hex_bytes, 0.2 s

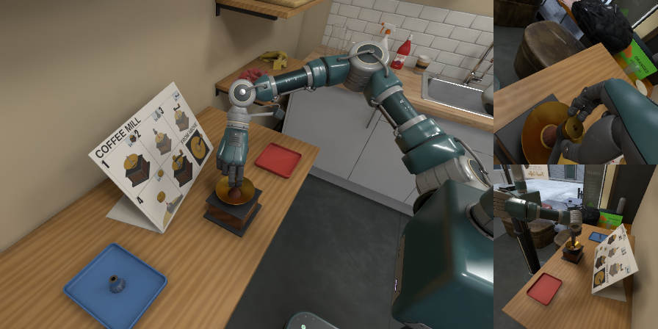R 17 509 495, 0 100 0, -13 0 -99, 32, tips 15 23 124, 24 71 125, 6 71 125, -10 41 66, -22 40 59. Base. Camera 675, 6 68 73, 100 -9 0

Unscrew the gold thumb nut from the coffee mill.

8008008008137F9D4FABB800800800800800800800800800800800800800800800800800800
